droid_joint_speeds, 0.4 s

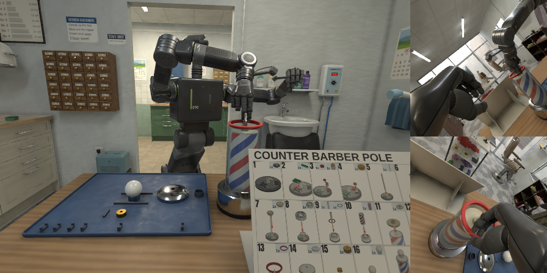R joints 121 10 -112 82 -96 90 -73, 547 -56 310, 1 0 -100, 77 -64 1, 4, tips 15 35 125, 23 54 125, 6 54 125, -10 42 56, -22 42 51. L joints 47 84 -23 113 134 -39 -41, 443 268 426, 48 -51 -71, -39 60 -69, 16, tips 15 -31 124, 21 -62 125, 4 -62 126, -12 -62 122, -28 -65 109. Torso joints 315. Base. Camera 1103 -502 397, -87 45 -22, 45 89 2

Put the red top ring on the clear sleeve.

[0.00, -0.05, -0.07, 0.07, -0.10, 0.01, 0.12, 1.00, 0.000, 0.000, 0.000, 0.000, 0.000, 0.000, 0.000, 0.000, 0.000, 0.000, 0.000, 0.000, 0.000, 0.000, 0.000, 0.00, 0.00, 0.00, 0.00, 0.00, 0.00, 0.00, 0.84, 0.000, 0.000, 0.000, 0.000, 0.000, 0.000, 0.000, 0.000, 0.000, 0.000, 0.000, 0.000, 0.000, 0.000, 0.000, 0.000, 0.000, 0.000, 0.000]
